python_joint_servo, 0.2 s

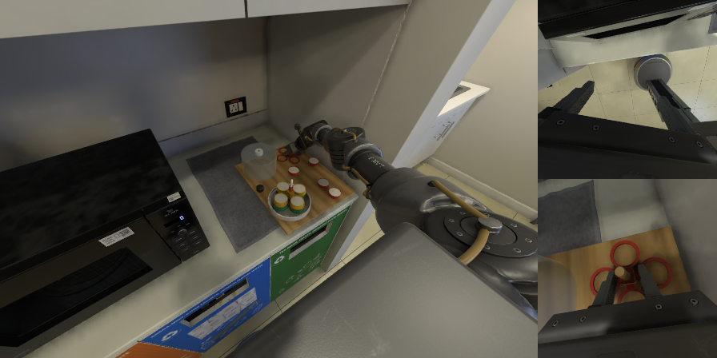R joints 70 36 -100 22 -26 17 -90, 751 -562 951, 63 2 -78, 2 -100 0, 38. L joints 155 50 -122 135 -77 41 149, 351 330 1320, 0 0 -100, -34 -94 0, 110. Torso joints 889. Base. Head -32 46. Camera 119 -42 1585, 59 -37 -72, -53 -85 0
right.servo_j([1.215, 0.628, -1.737, 0.388, -0.452, 0.296, -1.573])
right.gripper.move(0.038)
left.servo_j([2.697, 0.864, -2.137, 2.361, -1.337, 0.722, 2.598])
left.gripper.move(0.110)
torso.move(0.889)
base.move(0.000, 0.000, 0.000)
head.move(-0.557, 0.803)

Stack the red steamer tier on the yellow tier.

right.servo_j([1.214, 0.614, -1.746, 0.360, -0.449, 0.309, -1.570])
